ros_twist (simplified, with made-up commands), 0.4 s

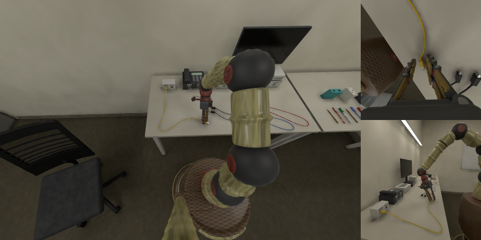R 461 1 31, -38 -7 -92, 87 -37 -33, 30. Base. Camera 42 190 806, 48 -2 -88, -3 -100 0

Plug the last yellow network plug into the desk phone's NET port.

twist: {linear: {x: -0.007, y: 0.002, z: -0.013}, angular: {x: 0.00, y: 0.01, z: 0.01}}
gripper: {position: 0.024}
cmd_vel: {linear: {x: 0.000, y: 0.000}, angular: {z: 0.000}}
